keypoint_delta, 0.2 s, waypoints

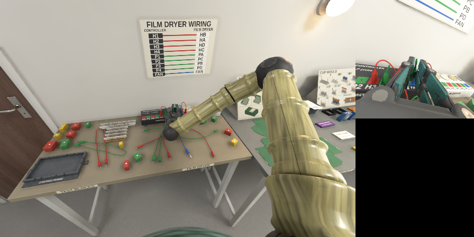R -18 484 723, 7 4 100, 100 0 -7, 13. Base. Head -17 38. Camera 610, 0 62 79, 100 0 0

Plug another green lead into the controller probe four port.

R493515527511499500486499502 B500500500
